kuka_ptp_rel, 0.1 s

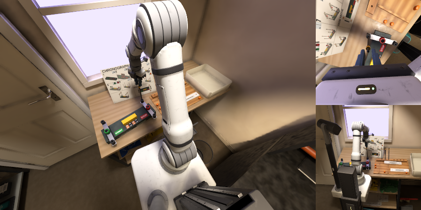R joints -3 22 105 2 54 57, 558 29 266, -1 3 -100, -83 -56 -1, 20. Torso joints 554. Base. Head -23 54. Camera -8 122 776, 54 -23 -81, -39 -92 0

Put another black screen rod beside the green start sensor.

PTP_REL {A1 0.90, A2 -0.42, A3 -1.77, A4 -0.06, A5 2.22, A6 -0.80}
GRIP(24.4)
